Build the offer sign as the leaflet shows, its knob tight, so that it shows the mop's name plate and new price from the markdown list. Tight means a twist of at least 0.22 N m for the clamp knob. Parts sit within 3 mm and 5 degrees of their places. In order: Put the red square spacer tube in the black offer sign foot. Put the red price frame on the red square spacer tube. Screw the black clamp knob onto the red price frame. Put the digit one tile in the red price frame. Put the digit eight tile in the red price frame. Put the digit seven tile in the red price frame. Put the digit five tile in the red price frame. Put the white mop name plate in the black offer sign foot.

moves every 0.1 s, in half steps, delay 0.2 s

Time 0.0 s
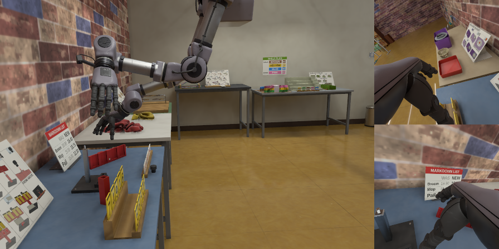C512 R398586616468591474420489559096t515488623i526605624m505606625r484606622l460602603e504510639 L429537492483598494470500595096t515512623i526395624m505394625r484394622l460398603e507510537

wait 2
Lr501511501l500502501
Lr504542494l505524507
Lr505564467l511553495
Lr504552447l512561468
Lr501525456l508541453
Lr500505477l502512464
Lr500501493l499499484
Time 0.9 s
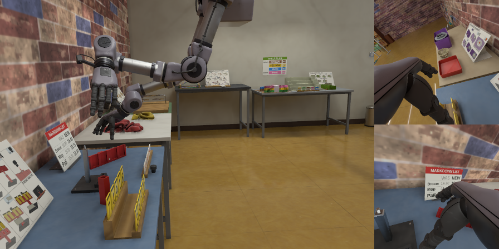C512 R398586616468591474420489559096t515488623i526605624m505606625r484606622l460602603e504510639 L429537492483598495470500595096t515512623i526395624m505394625r489457593l471450599e507510537

Lr500500495l500499494
Lr500499496l500500496
Rr501490501l500498501
Rr504458494l505476507
Rr505436467l511447495
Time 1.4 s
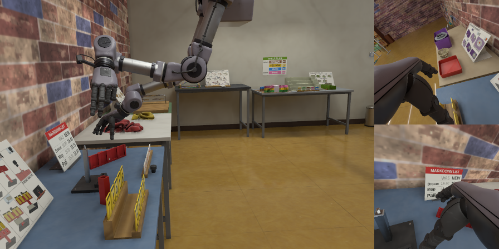C512 R398586616468591474420489559096t515488623i526605624m505606625r484606622l460602603e504510639 L429537492483598495470500595096t515512623i526395624m505394625r489460567l473462561e507510537

Rr504447447l512439468
Rr501475456l508459453
Rr500496477l502488464
Rr500499493l499501484
Rr500500495l500501494
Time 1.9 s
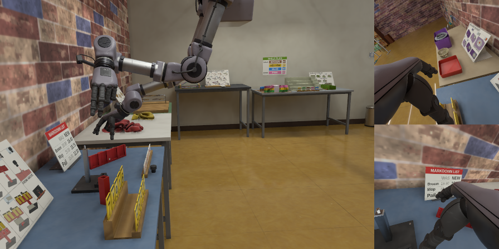C512 R398586616468591474420489559096t515488623i526605624m505606625r489539575l473537578e504510639 L429537492483598495470500595096t515512623i526395624m505394625r489460566l473462560e507510537

R497498500l500500496
R489492500500500506500
R476480501498500516500
R462466501496498524500
R448448498493494532500
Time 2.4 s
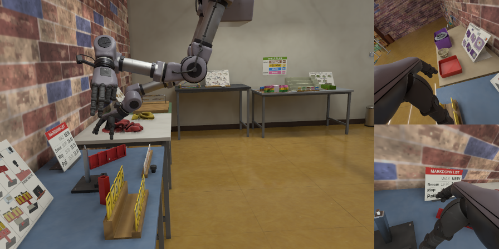C512 R397585616466590474420487559096t515488623i526605624m505606625r489540567l473538560e503510639 L429537492483598495470500595096t515512623i526395624m505394625r489460566l473462560e507510537

R439432490491490540500
R435418480488484545500
R437404470487476547500
R442390459488464548500
R454386447491454545500e472488500
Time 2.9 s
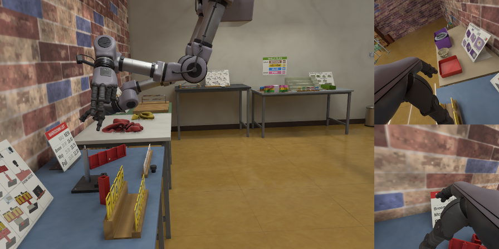C512 R382569613442573464423466554096t515488623i526605624m505606625r489540567l473538560e499508640 L429537492483598495470500595096t515512623i526395624m505394625r489460566l473462560e507510537

R469388440496446538500e470486496
R486398435500438528500e467484498
R503416441508436517500e466482503
R516436451517436506500e465480501
R523458466523440494500e465480501
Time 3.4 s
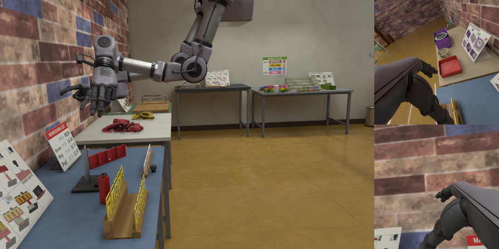C512 R371539597443547432424439522096t515488623i526605624m505606625r489540567l473538559e491505640 L429537492483598494470500595096t515512623i526395624m505394625r489460566l473462560e507510537

R527474485530446485500
R527488507534456475500
R527496524538466468500
R524500538540476466500
R521500547538486468500
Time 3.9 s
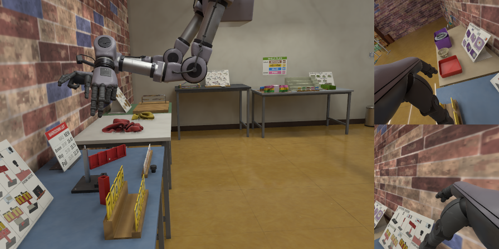C512 R379529590488566426421448466096t515488623i526606624m505606625r489540567l473538559e482499640 L429537492483598495470500595096t515512623i526395624m505394625r489460566l473462560e507510537

R517498551536494471500
R515494550531498472500
R510492541526502478500
R507494533520502483500
R506496517511502492500
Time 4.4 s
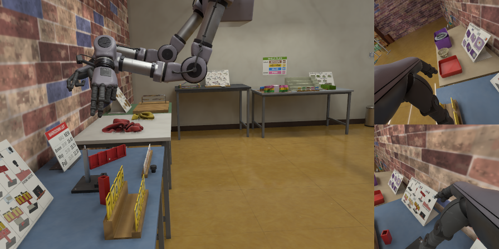C512 R386529605520587454416491446096t515488623i526606624m505606625r489540567l473538559e475494640 L429537492483598495470500595096t515512623i526395624m505394625r489460566l473462560e507510537

hold
hold
R500502500
hold
hold
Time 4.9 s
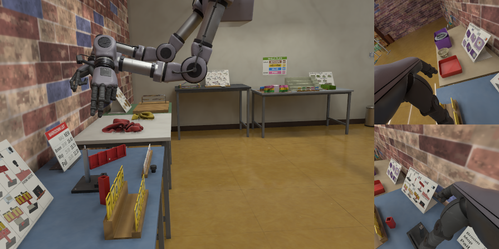C512 R387528608525588460415500447096t515488623i526606624m505606625r489540567l473538559e475494640 L429537492483598495470500595096t515512623i526395624m505394625r489460566l473462560e507510537

B499500506
B496499518
B493498532
B490497545
B488496557
B487495565
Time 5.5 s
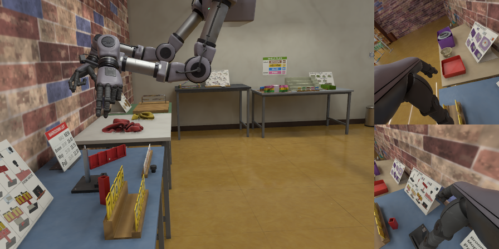C512 R388528601527588462418500443096t515488623i526606624m505606625r489540567l473538559e474493637 L436537487483598494465500594096t515512623i526395624m505394625r489460566l473462559e511510536

R500500500 B486495570
B486495571
R500498500500500500500 B485495571
B486495566
B488495560
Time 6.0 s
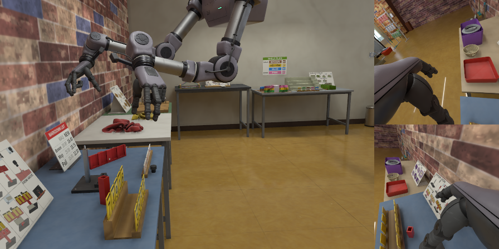C512 R399528565535588469435500424096t515488623i526606624m505606625r489540567l473538559e473493622 L473537467485598490443500582096t515512623i526395624m505394625r489460566l473462559e534510533

B490496548
B492498537
B495499524
B498499510
hold
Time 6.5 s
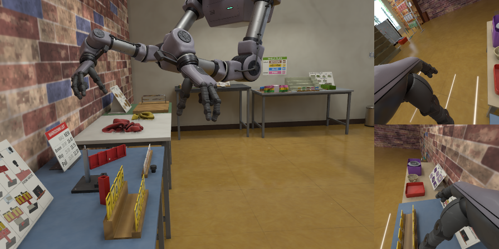C512 R416528538541588478453500412096t515488623i526606624m505606625r489540567l473538559e476493608 L510537458488598487427500568096t515512623i526395624m505394625r489460566l473462559e555510536

R499500501
hold
hold
hold
R500502500 L500502500
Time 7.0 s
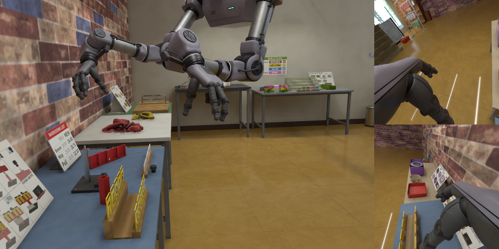C512 R416528537541588478454500411096t515488623i526606624m505606625r489540567l473538559e476493609 L511537458488598487426500567096t515512623i526395624m505394625r489460566l473462559e555510536

R500508500e500508500 L500508500e500508500
R500518500e500520500 L500518500e500520500
R500528500e500530500 L500528500e500530500
R500536500e500538500 L500536500e500538500
R500544500e500542500 L500544500e501542501
R500552500e500542500 L500552500e501542501
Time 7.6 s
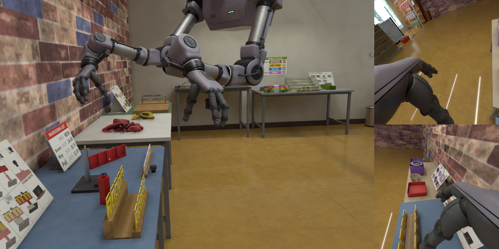C512 R416534537541588478454500411096t515488623i526606624m505606625r489540567l473538559e476499609 L511543458488598487426500567096t515512623i526395624m505394625r489460566l473462559e555516536

R500550500e500542500 L500552500e501542501
R500542500e500540500 L500542500e501540501
R500540500e500540500 L500538500e500540500
R500540500e500540500 L500540500e500540500
R500540500e500540500 L500542500e500540500
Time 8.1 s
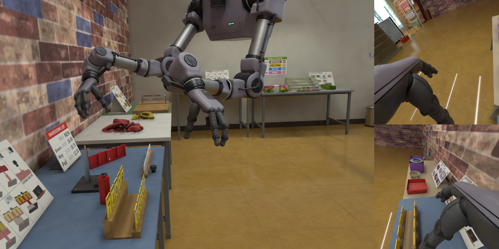C512 R416546537541588478454500411096t515488623i526606624m505606625r489540567l473538559e476508609 L511555458488598487426500567096t515512623i526395624m505394625r489460566l473462559e556525536

R500540500e500540500 L500540500e500540500
R500542500e500542500 L500540500e500540500
R500538500e500540500 L500538500e500540500
R500536500e500540500 L500536500e500540500
R500538500e500540500 L500538500e500540500
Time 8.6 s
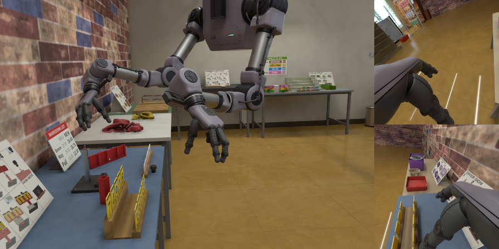C512 R416559537541588478454500411096t515488623i526606624m505606625r489540567l473538559e476522609 L511567458488598487426500567096t515512623i526395624m505394625r489460566l473462559e556539536

R500544500e500542500 L500544500e500540500
R500542500e500542500 L500542500e500540500
R500540500e500542500 L500540500e500542500
R500538500e500540500 L500538500e500540500
R500540500e500540500 L500540500e500540500
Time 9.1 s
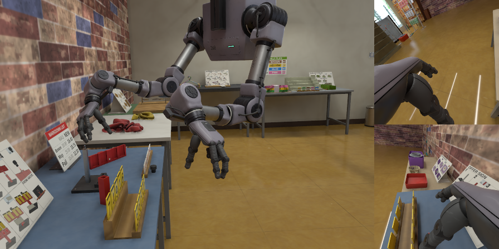C512 R416569537541588478454500411096t515488623i526606624m505606625r489540567l473538559e476531609 L511577458488598487426500567096t515512623i526395624m505394625r489460566l473462559e556548536

R500542500e500540500 L500542500e500540500
R500542500e500540500 L500542500e500540500
R500538500e500540500 L500538500e500540500
R500538500e500540500 L500538500e500540500
R500538500e500540500 L500538500e500540500
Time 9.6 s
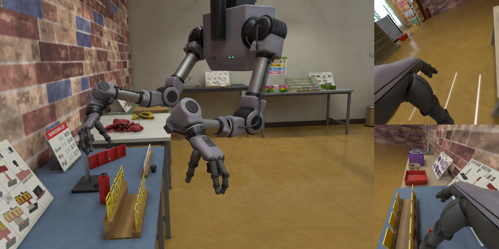C512 R416581537541588478454500411096t515488623i526606624m505606625r489540567l473538559e476544609 L511589458488598487426500567096t515512623i526395624m505394625r489460566l473462559e556561536

R500534500e500540500 L500534500e500540500
R500528500e500540500 L500528500e499540499
R500516500e500526500 L500518500e499526499
R500508500
hold
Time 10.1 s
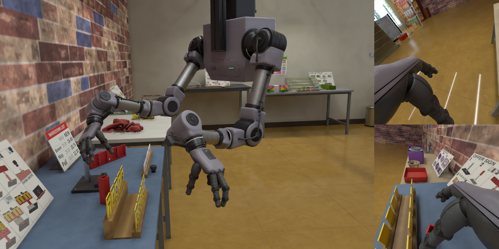C512 R416589537541588478453500411096t515488623i526606624m505606625r489540567l473538559e476553609 L511597458488598487426500567096t515512623i526395624m505394625r489460566l473462559e555570536

hold
hold
hold
R500524500t500501500i500499500m500499500
R500548500t500504501i500496501m500495500
R500554503t500507501i499493501m500492500
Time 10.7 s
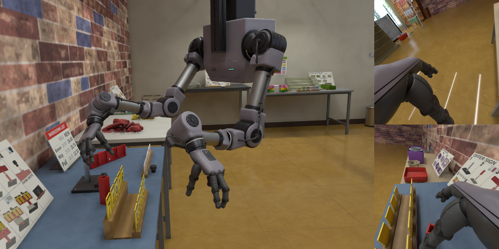C512 R416590537541588478454500411096t515488623i526605624m505606625r489540567l473538559e476554609 L511598458488598487426500567096t515512623i526395624m505394625r489460566l473462559e555571536

R499548501t500510501i499491501m500490500
R499530501t500511500i499490500m500489500
Rt500511500i499490500m500489500
Rt500511500i499490500m500489500
Rt500511500i499489500m500489500
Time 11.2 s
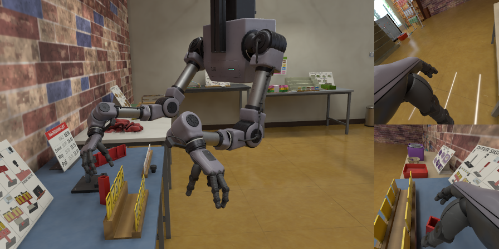C512 R416601538542588478454500411082t515499624i525595626m505595625r489540567l473538559e476554610 L511598458488598487426500567096t515512623i526395624m505394625r489460566l473462559e555571536

Rt500511500i499489500m500489500
Rt500505500i500496500m500495500
Rt500503500i500497500m500496500
Rt499500500m500499500
Rt500507499i500495499m500496499r500501498l500500499
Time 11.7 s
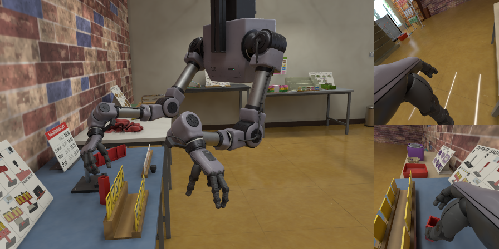C512 R416601538541588478454500411051t515514624i523579626m505579625r489540567l473538559e476555610 L511598458488598487426500567096t515512623i526395624m505394625r489460566l473462559e555571536

R500508497t500501500i500498500m500499500r500500499l500500501
R500524497t500504500i500498500m500497500l500500499
R500538497500502500500t500499500i500501500m500501500r500500501l500500501
R500544500t500499500
R500538500t500501500i500497500m500498500
R500530500500500500500t500505500i499493500m500493500
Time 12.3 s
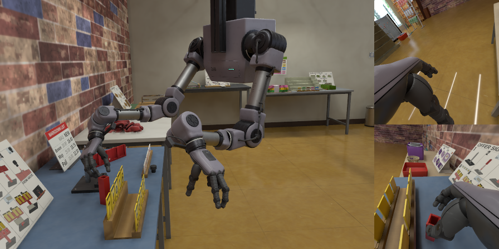C512 R416606537541588478453500412044t515518624i523577625m505576625r489540566l473538559e475554609 L511598458488598487426500567096t515512623i526395624m505394625r489460566l473462559e555571536

R500520500t500509500i499490500m500490500
Rt500511500i499489500m500489500
R500502500t500510500i500495500m500496500
Rt500498500
Rt501504499i500498499m500498499r500500499l500500499
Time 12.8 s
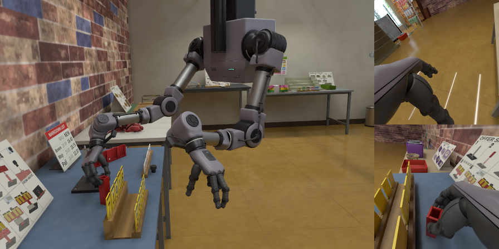C512 R416612537542588478453500412029t515524624i522568625m505568625r489540566l473538560e474553609 L511598458488598487426500567096t515512623i526395624m505394625r489460566l473462559e555571536

Rt501510497i500494498m500494498r500500497l500500497
Rt501517495i499492497m500492497
Rt501516496i499492498r500500497
Rt501516496i499491498m500492497r500500497l500500498
Rl500500498
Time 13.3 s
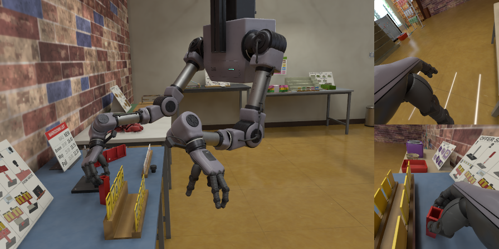C512 R416613537541588478453500412026t515526624i522566625m505566625r489540564l473538558e474553609 L511598458488598487426500567096t515512623i526395624m505394625r489460566l473462559e555571536

Rr500500497l500500498
R500490500r500500497l500500498
R499468501500502500500
R494442508500508500500t502516496r500501497l500501498
R483418525500518500500
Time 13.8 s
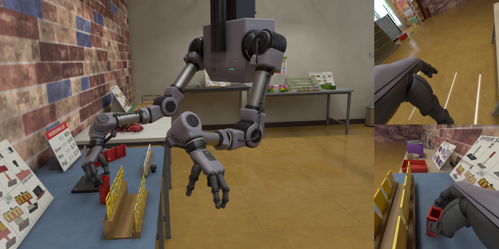C512 R416612537541588478453500412026t515526624i522566625m505566625r489540560l473538555e474553609 L511598458488598487426500567096t515512623i526395624m505394625r489460566l473462559e555571536

R473402544500528500500
R463394559501534499500r500501499l500501498
R456394569500540497500
R450396577499544499500
R449406585500546500500
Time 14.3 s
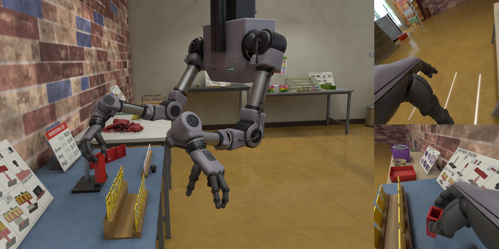C512 R410589546536589470436500423025t515526624i522566625m505566625r488541557l473539553e479559615 L511598458488598487426500567096t515512623i526395624m505394625r489460566l473462559e555571536

R441410592500550500500
R439424597501556499500
R437446601501558499500
R440470596500556500500
R453500575500548500500
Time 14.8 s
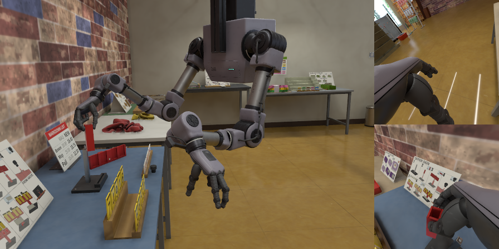C512 R393562571516588456406500465025t515526624i522566625m505566625r488542556l472539551e472561631 L511598458488598487426500567096t515512623i526395624m505394625r489460566l473462559e555571536

R471516545500532500500
R487516518
R496506504
hold
hold
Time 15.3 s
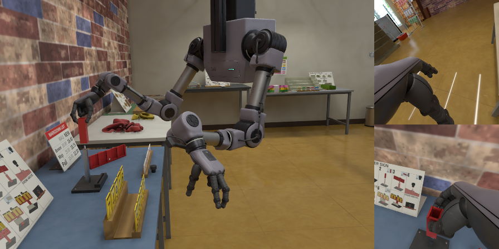C512 R384563585503588453400500495025t515526624i522566625m505566625r488542556l472539551e472562637 L511598458488598487426500567096t515512623i526395624m505394625r489460566l473462559e555571536

R500510500500502500500
R500522500499502501500
R500528500
R501528501
R500526500
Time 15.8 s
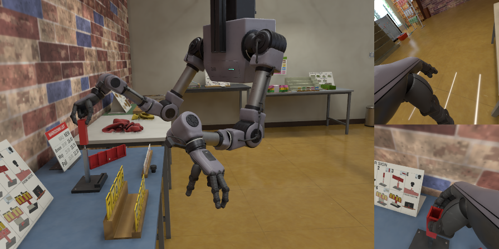C512 R384565585502588452400500496025t515526624i522566625m505566625r488542556l472539551e473563638 L511598458488598487426500567096t515512623i526395624m505394625r489460566l473462559e555571536

R500522500
R500512500
hold
hold
R500526500
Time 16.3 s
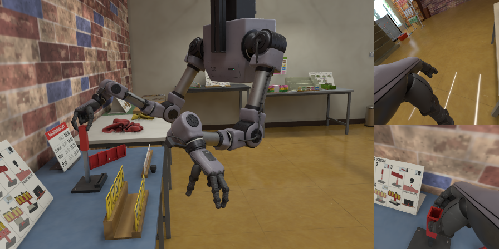C512 R384571586502588452400500496025t515526624i522566625m505566625r488542556l472539551e476565639 L511598458488598487426500567096t515512623i526395624m505394625r489460566l473462559e555571536

R500554500
R503576500
R501588501
R500596500
R500596500
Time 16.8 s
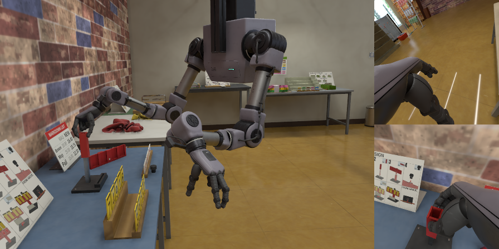C512 R384584586502588452400500496025t515526624i522566625m505566625r488542556l472539551e480567640 L511598458488598487426500567096t515512623i526395624m505394625r489460566l473462559e555571536

R500584500
R500574500
R500552500
R500532500
R500514500
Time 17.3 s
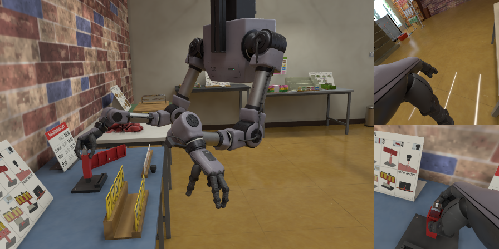C512 R384607586502588452400500496025t515526624i522566625m505566625r488542556l472539551e484569640 L511598458488598487426500567096t515512623i526395624m505394625r489460566l473462559e555571536

hold
hold
Rt502512497i500494498m500495498r500501500l500501500
R500498500t501504499i500498499m500498499
Rt500499500i500501500m500501500r500499500l500499500
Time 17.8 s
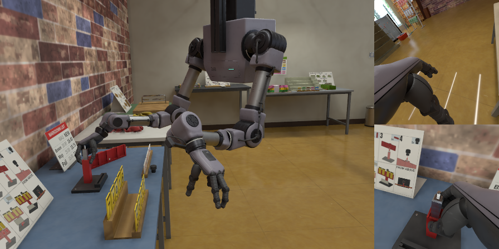C512 R384609586502588452400500496025t515526624i522566625m505566625r488542556l472539551e484569639 L511598458488598487426500567096t515512623i526395624m505394625r489460566l473462559e555571536

Rr500499500l500499500
R500500500t500499500i500501500m500501500
R500496503t500499500i500501500m500501500
R499476513t500497500i500503500m500503500
R500456525t500498500i500502500m500502500
